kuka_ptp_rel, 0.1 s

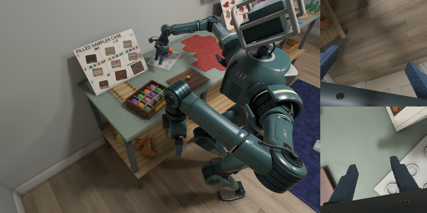R joints 94 91 -96 96 -85 70 -19, 426 -506 94, 29 12 -95, 39 -92 1, 53. L joints 124 58 -102 106 -67 102 -131, 408 274 268, 0 0 -100, 0 100 0, 110. Torso joints 263. Base. Camera 473 682 842, -2 -70 -71, -100 7 -4

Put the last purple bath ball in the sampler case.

R: PTP_REL {A1 -0.65, A2 1.63, A3 0.27, A4 -1.95, A5 0.32, A6 -1.54, A7 0.16}
